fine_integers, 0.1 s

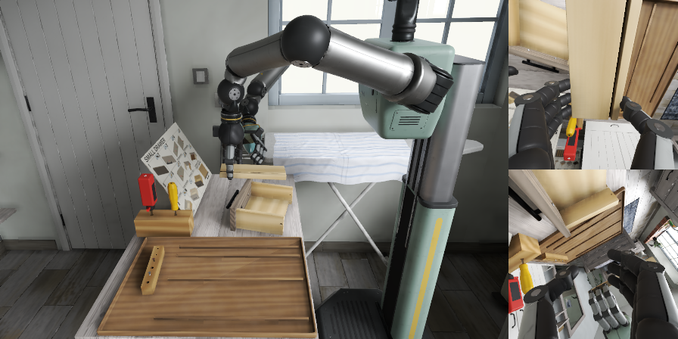R 526 -16 237, -2 79 -61, -90 25 36, 43, tips 0 -31 145, 23 29 146, 0 30 147, -23 30 146. L 568 144 283, 4 0 -100, -2 100 0, 68, tips 0 48 144, 23 -39 146, 0 -38 146, -23 -38 146. Base. Camera 453 1106 725, 4 -91 -42, -100 -4 -2
52552,-1634,23719,-13230,20826,10464,4315,0,-3127,14461,2303,2944,14607,0,2958,14667,-2303,2973,14619,56771,14433,28279,-308,30994,45,6845,0,4794,14426,2303,-3888,14629,0,-3820,14628,-2303,-3754,14640,0,0,0

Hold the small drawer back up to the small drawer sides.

52395,-1480,23978,-14263,19169,10253,4353,0,-3144,14453,2303,2978,14614,0,2974,14661,-2303,3006,14625,56765,14433,28321,-308,31022,45,5374,0,702,13477,2303,-1738,14222,0,-1617,14221,-2303,-1549,14239,-3,12,1
